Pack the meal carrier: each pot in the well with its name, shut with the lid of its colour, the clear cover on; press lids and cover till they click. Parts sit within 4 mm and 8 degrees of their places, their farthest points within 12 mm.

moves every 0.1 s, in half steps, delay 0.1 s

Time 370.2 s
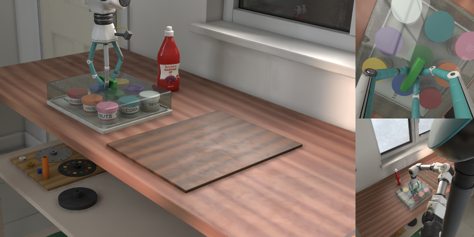C522 R449650682502600502426503433014t500482698i507508697m492508697e399541613

R497524499i473479484
Ri472479484m529479484
hold
hold
R497512499t500515495i485489493m515489493
R497500499t500499500i500500501m500500501
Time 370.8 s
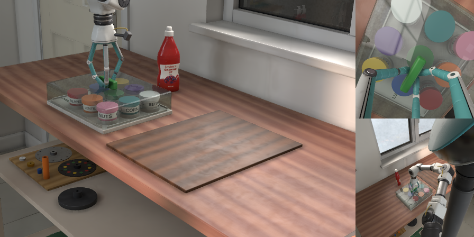C522 R449650682502600503426503433014t500483698i507509697m492509697e399541613

R497498499i501500500m499500500
R497496499t500499500i501501500m499501500
Rt500499500i501500500m499500500e503508501
Rt500498500i502500500m499500500
R495496498t500490501i513505501m489504501
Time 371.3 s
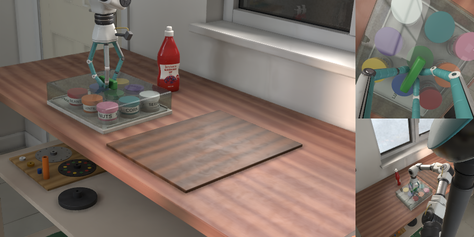C522 R449650682502600502426502433020t500480698i509511697m489511697e399541613

R496492500t500484501i523509501m480508501
R494474501t500481501i524510501m472512501
R493452499t500482501i521509501m478511501
R485420496t500483501i515508501m485508501
R472398493t500490500m494504500e480472476
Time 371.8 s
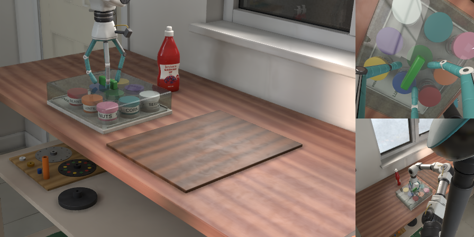C522 R448645682502600502426502433079t500455700i539522699m459524699e397538611

R451388490t500497500i503502500m498501500e470464466
R429392485e462460458
R410412479t500501500
R400434477
R408458480
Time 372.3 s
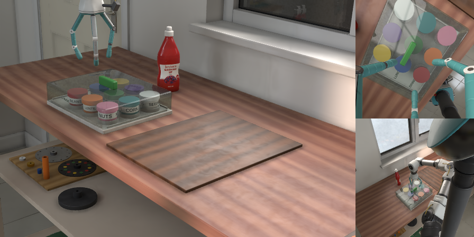C522 R436624678502600502426503433090t500449700i544526699m455526699e388527601

R428476484
R455490490
hold
hold
hold
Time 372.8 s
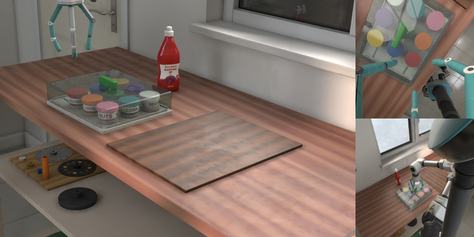C522 R424620676502600502426503433090t500449700i544526699m455526699e383524596

hold
hold
hold
R498498501
hold
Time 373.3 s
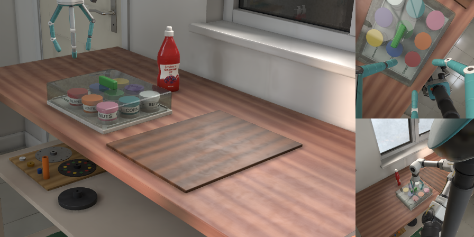C522 R424620675502600502426502433090t500449700i544526699m455526699e383524596

hold
R498498501
hold
hold
hold
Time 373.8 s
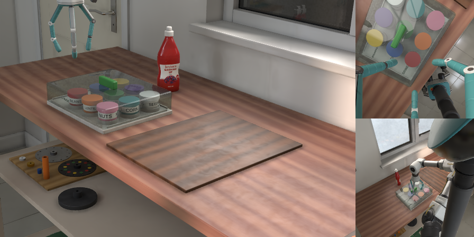C522 R424620676502600502426502433090t500449700i544526699m455526699e383524597

done
